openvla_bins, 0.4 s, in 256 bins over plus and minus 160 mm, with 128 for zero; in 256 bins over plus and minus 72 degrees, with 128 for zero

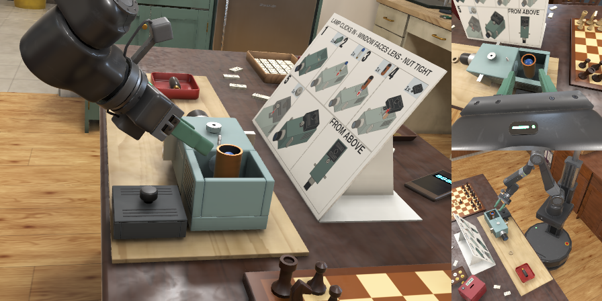R -46 -19 739, 63 45 64, 48 42 -77, 50. Base. Camera 443, 12 -90 -42

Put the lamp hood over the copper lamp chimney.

77 158 120 128 127 127 116 128 128 128
